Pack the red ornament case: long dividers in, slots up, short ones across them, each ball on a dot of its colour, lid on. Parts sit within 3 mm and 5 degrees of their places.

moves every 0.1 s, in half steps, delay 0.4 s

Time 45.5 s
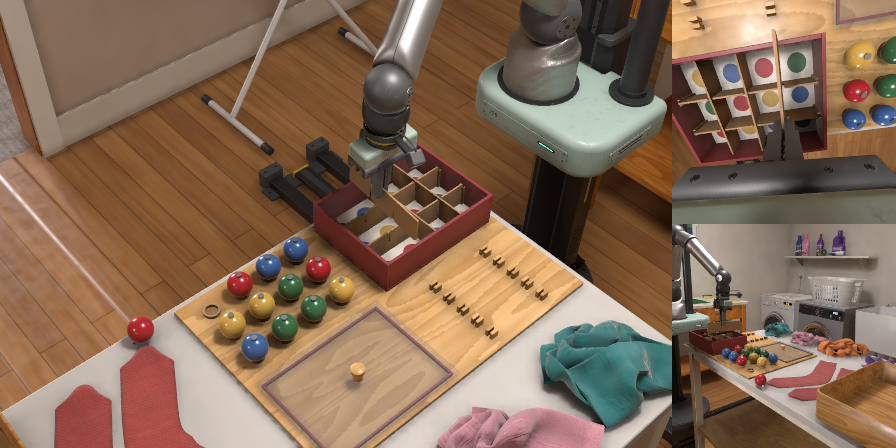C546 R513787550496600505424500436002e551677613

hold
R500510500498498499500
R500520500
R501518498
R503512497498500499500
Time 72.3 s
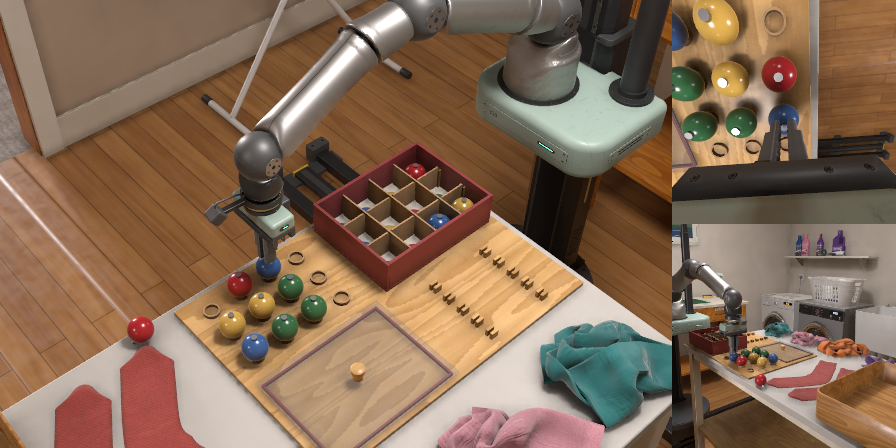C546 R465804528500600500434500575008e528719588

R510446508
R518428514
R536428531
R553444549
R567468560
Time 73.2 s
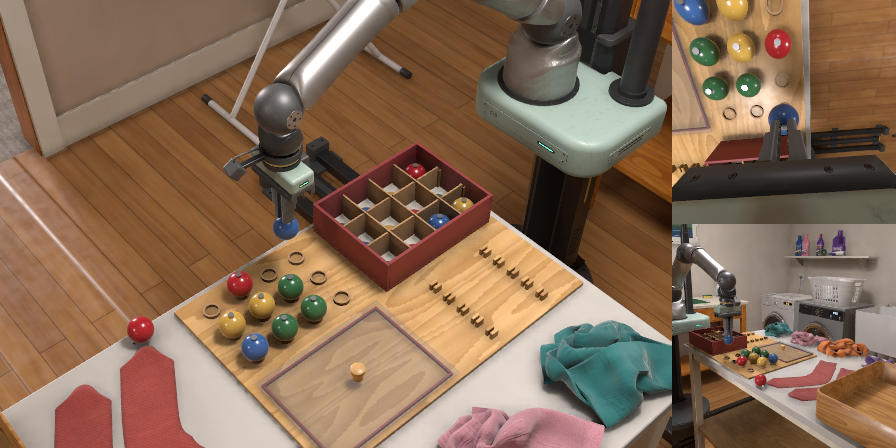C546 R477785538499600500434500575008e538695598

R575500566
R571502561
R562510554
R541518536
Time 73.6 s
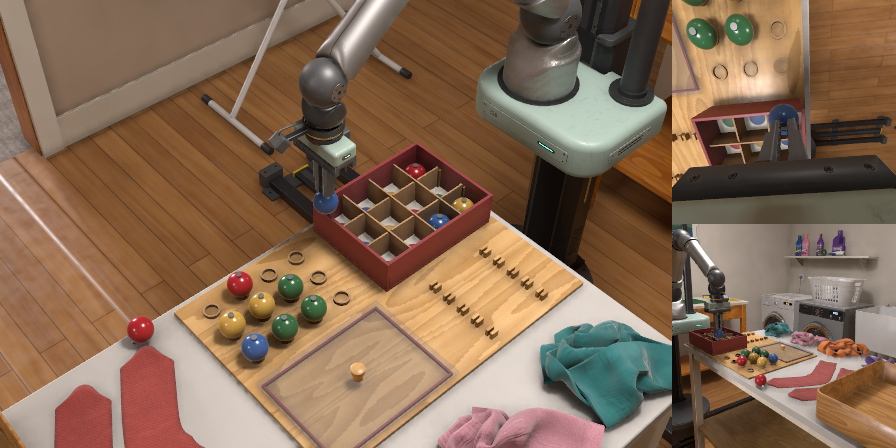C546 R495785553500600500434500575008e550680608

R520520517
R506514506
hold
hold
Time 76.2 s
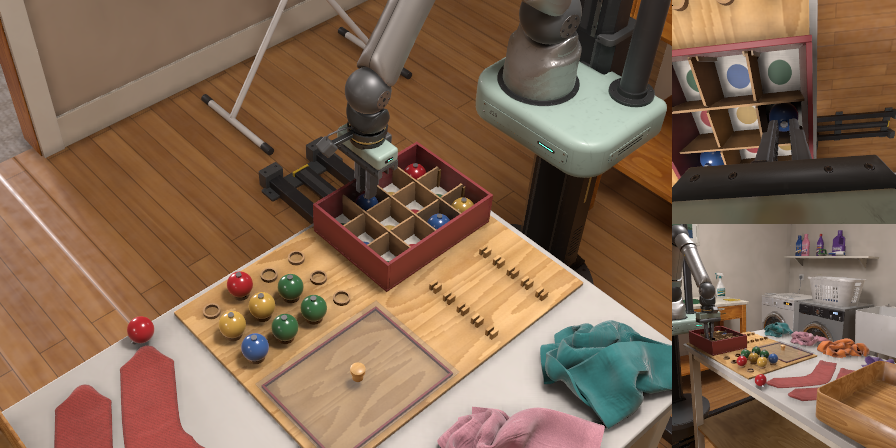C546 R507798563500600500434500575013e553677610

R439506409500494500500
R439504409
R441504409497496501500
R442504414497494501500
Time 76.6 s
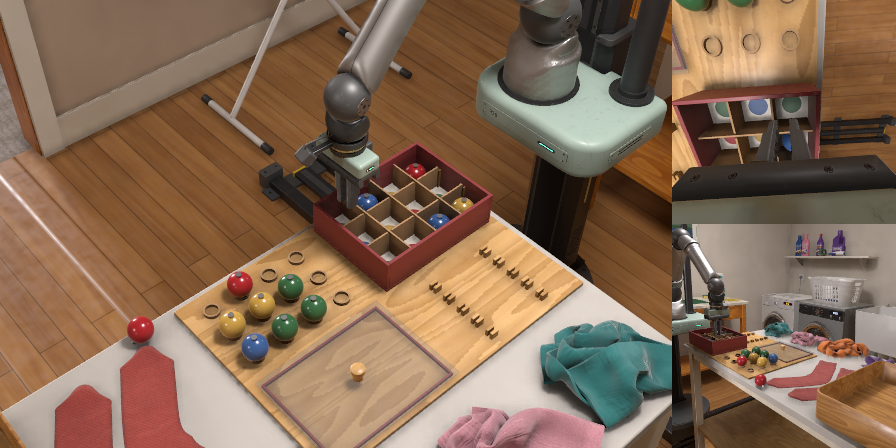C546 R497795548500600500432500573013e545687602

R446504421
R460504441499498502500
R476502463499498502500
R487500483
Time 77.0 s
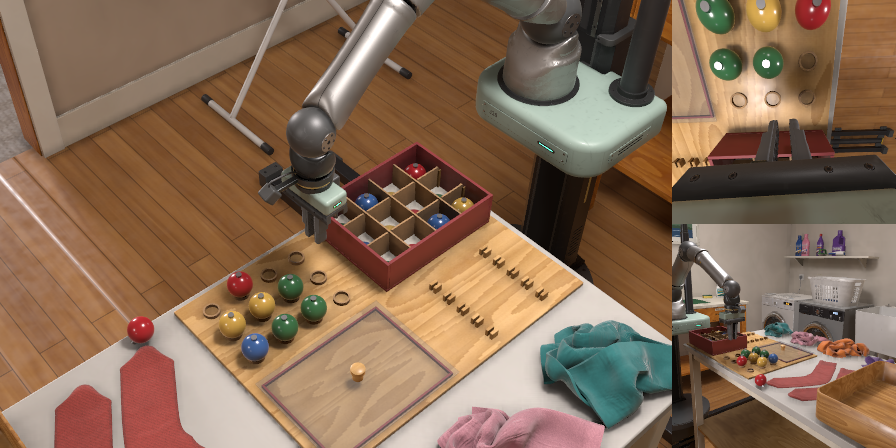C546 R483796528501600500429500571013e536704589

hold
hold
hold
R500514500500500500507
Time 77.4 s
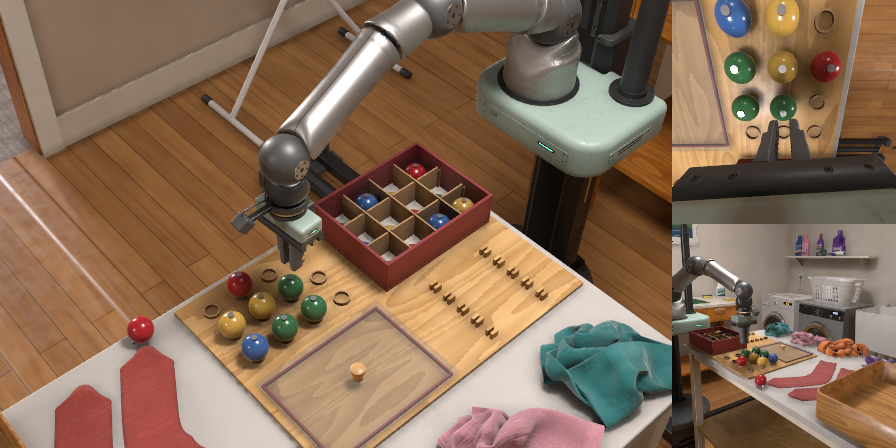C546 R476797517500600500428500569013e533717583

R500528500
R500536500
R502530501
R502518501
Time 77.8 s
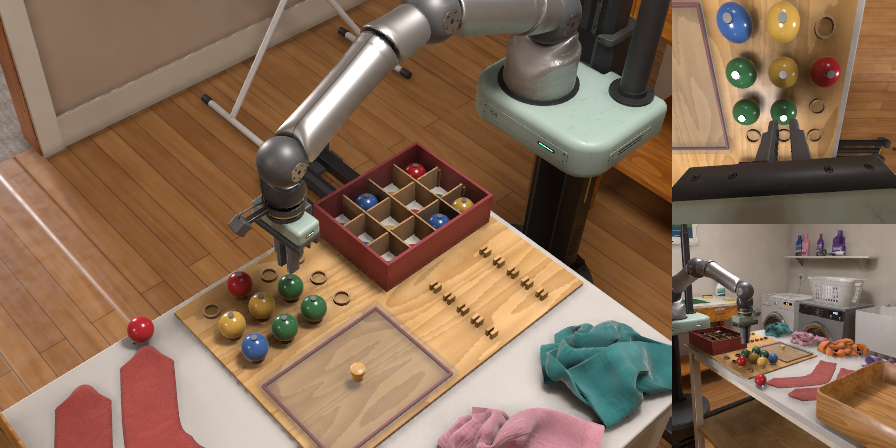C546 R476797516500600500428500569013e533717583

hold
hold
hold
R500500500500500500480
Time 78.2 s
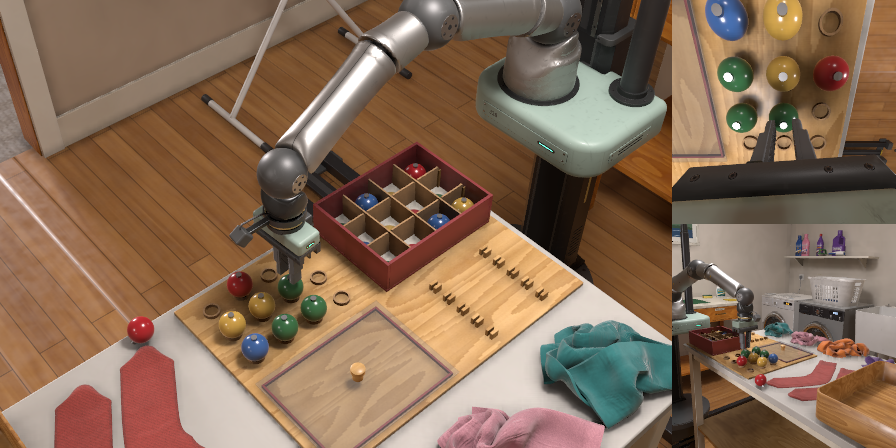C546 R476804517500600500428500569020e533719582

hold
hold
hold
R500494500
R501480503
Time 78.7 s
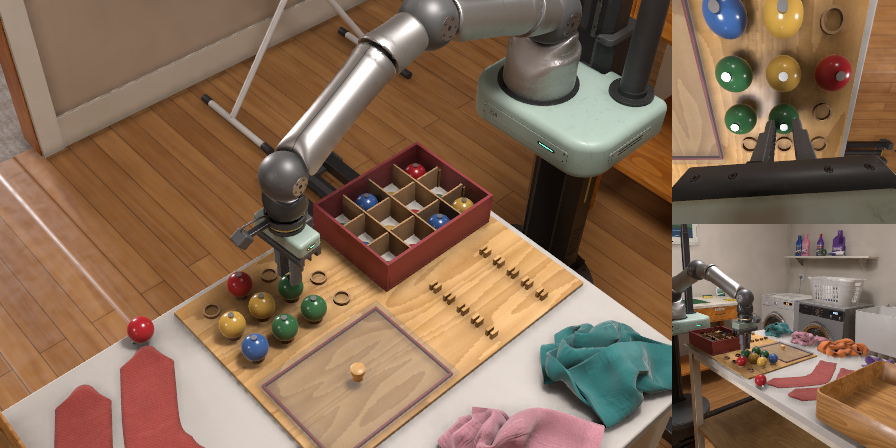C546 R476804517500600500428500569008e533719582

R504458506
R506436513
R516428528
R528436551
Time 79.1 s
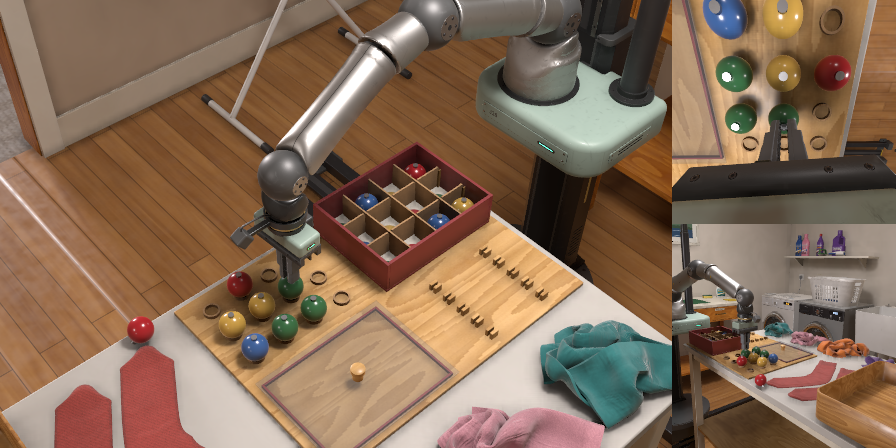C546 R476802517500600500428500569008e533718582

R538454569
R545478582
R546494586
R547498587
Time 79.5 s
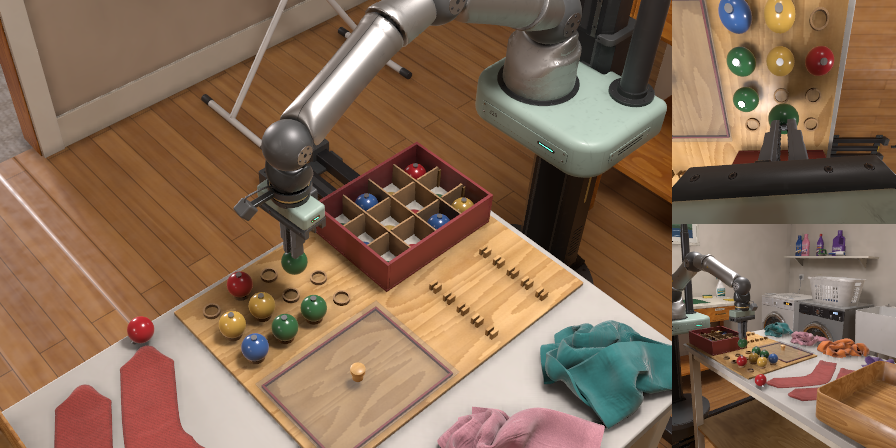C546 R479788523500600500428500569008e537704589

R547502583
R542506577
R531512559
R519520533
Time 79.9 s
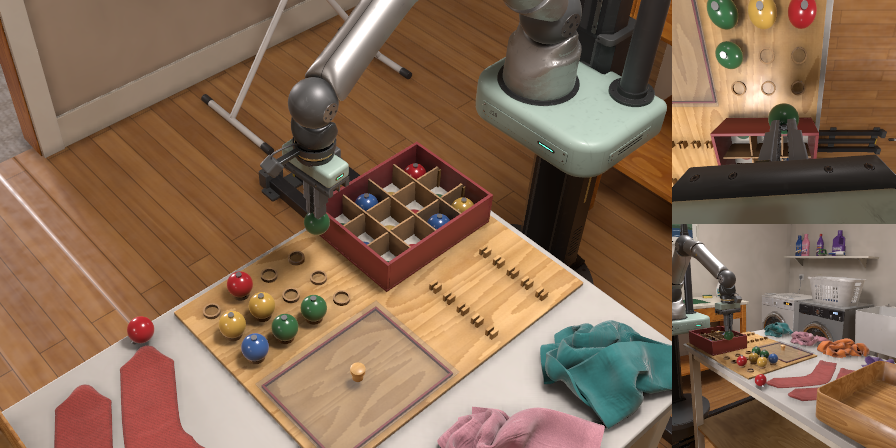C546 R490785542500600500428500569008e545687602

R508520513
hold
hold
hold
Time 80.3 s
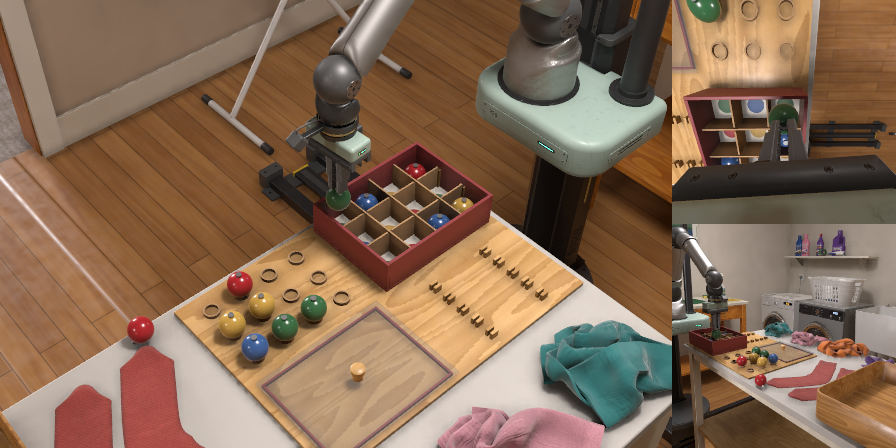C546 R497788555500600500428500569008e550680609

hold
R499512502
R499528502
R500548500
R500560500
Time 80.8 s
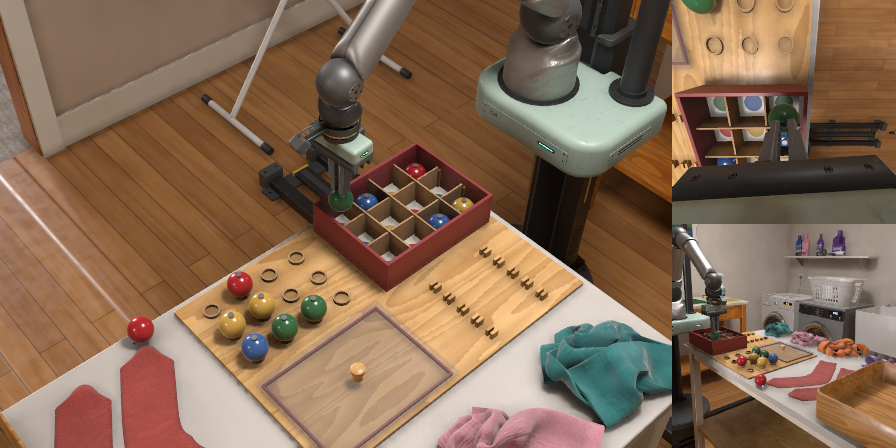C546 R497789555500600500428500569008e550680609

R500552500
R500534500
R500516500
hold
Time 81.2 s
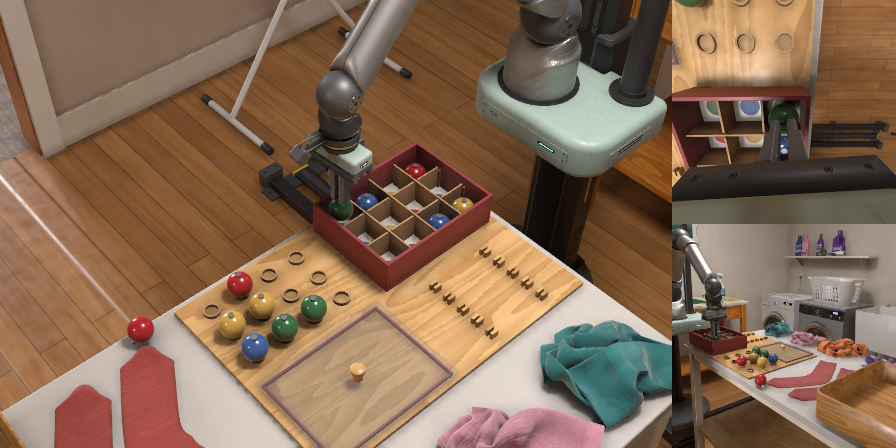C546 R497799555500600500428500569008e546683606

hold
R500500500500500500510
R500500500500500500505
hold
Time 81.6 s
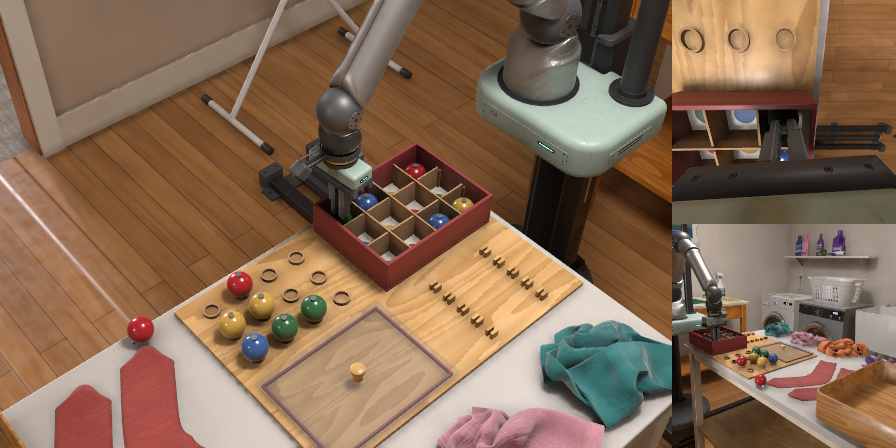C546 R497804555500600500428500569008e544685604

hold
R500498500
R500488500
R499474497
R495462477500498500500
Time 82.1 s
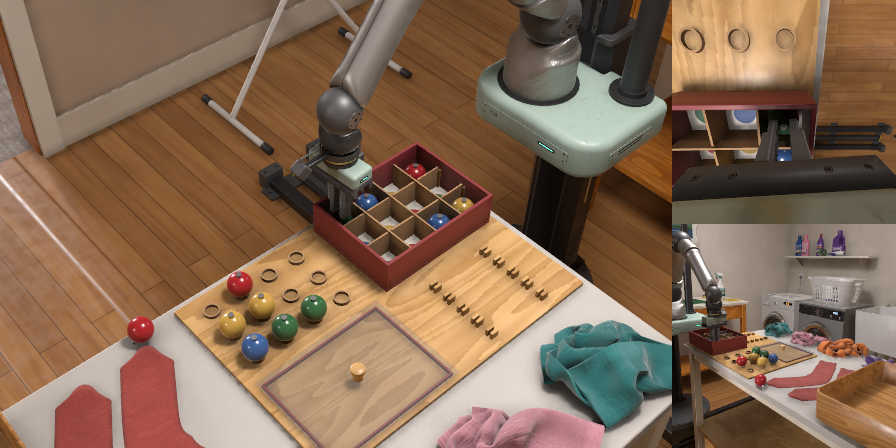C546 R497804555500600500428500569013e544685604

R490458455
R485474430500496500500
R481494410500496500500
R479506403500496500500
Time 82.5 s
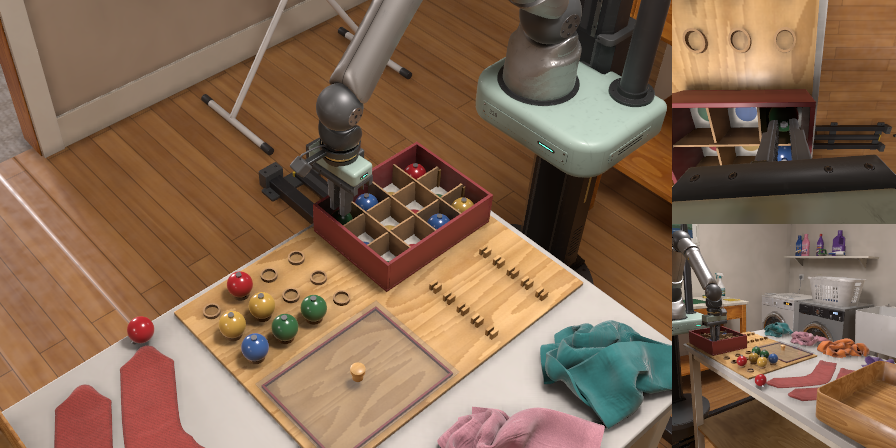C546 R497800555500600500428500569013e546684605

R479506403500494500500
R479504403500494500500
R479506403
R479506409499496502500
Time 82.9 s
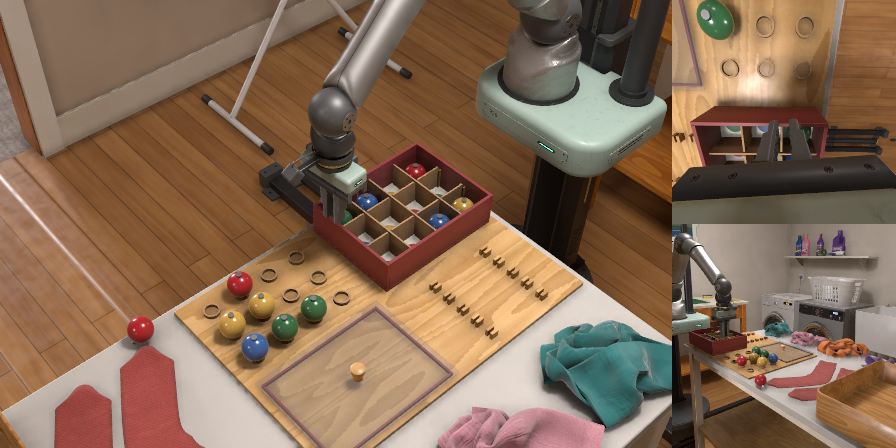C546 R493795538500600500426500567013e543692596

R480504420
R486502441497496501500
R491502463
R495500482
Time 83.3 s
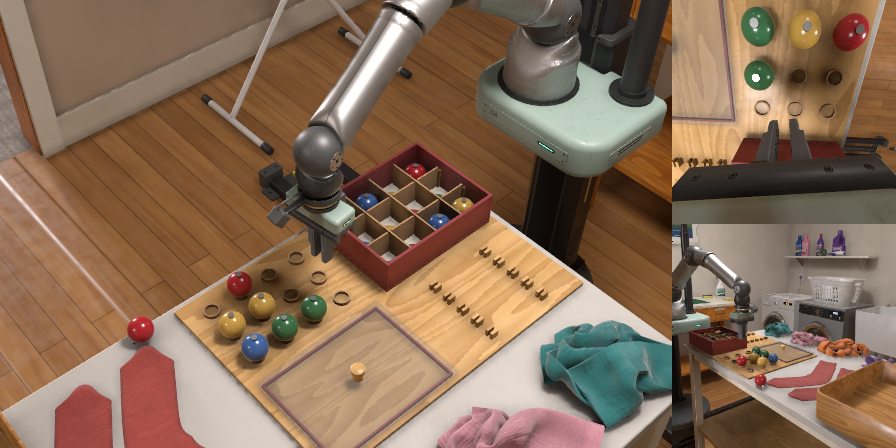C546 R489796516501600501424500564013e539709582

R499500496500500500500
R500500500
hold
hold
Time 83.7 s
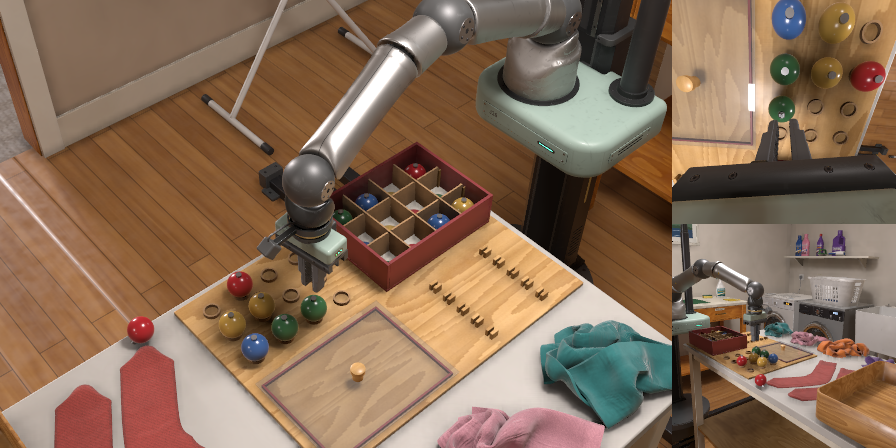C546 R486797505500600500422500563013e538720576

R500514500500500500507
R500528500
R500534500
R502530501
